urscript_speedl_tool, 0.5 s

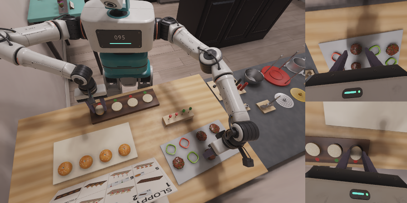R -245 685 386, 0 100 0, -97 0 -26, 46. L 315 686 172, 0 100 0, -92 0 -40, 70. Base. Camera 736, 4 84 54, 100 -5 0

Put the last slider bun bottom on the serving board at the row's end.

speedl(in_tool([-0.001, 0.001, 0.014, 0.00, 0.00, 0.00]), a=5) # right
rq_move(167) # right
speedl(in_tool([-0.001, 0.000, 0.034, 0.00, 0.00, 0.00]), a=5) # left
rq_move(115) # left
set_base([0.000, 0.000, 0.000])
